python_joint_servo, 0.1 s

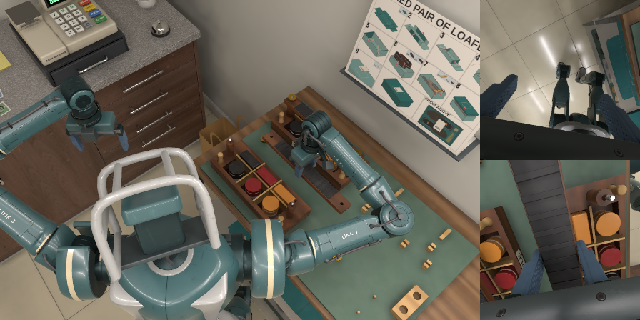R joints 89 76 -71 116 -80 106 3, 369 -349 194, -3 3 -100, -61 79 4, 43. L joints 149 48 -116 108 131 -98 54, 356 216 344, 0 0 -100, 0 -100 0, 110. Torso joints 387. Base. Camera -295 -151 1254, 55 0 -83, -1 -100 0
right.servo_j([1.554, 1.330, -1.248, 2.017, -1.399, 1.853, 0.056])
right.gripper.move(0.043)
left.servo_j([2.598, 0.837, -2.030, 1.892, 2.289, -1.714, 0.949])
left.gripper.move(0.110)
torso.move(0.387)
base.move(0.000, 0.000, 0.000)

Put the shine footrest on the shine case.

right.servo_j([1.551, 1.173, -1.242, 2.018, -1.398, 1.846, 0.212])
right.gripper.move(0.034)
left.servo_j([2.599, 0.839, -2.030, 1.893, 2.289, -1.714, 0.949])
